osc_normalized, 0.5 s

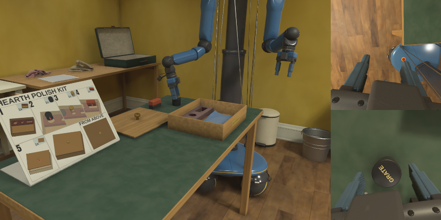R 304 -400 822, 4 24 -97, 99 -13 0, 84. L 385 215 988, 15 -13 -98, -64 -76 0, 60. Base. Camera 1916 -271 1245, -94 -12 -31, -12 99 -1

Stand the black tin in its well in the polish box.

[0.005, 0.022, -0.094, 0.000, 0.000, 0.000, -0.78, 0.000, 0.000, 0.000, 0.000, 0.000, 0.000, -0.27, 0.000, 0.000, 0.000]
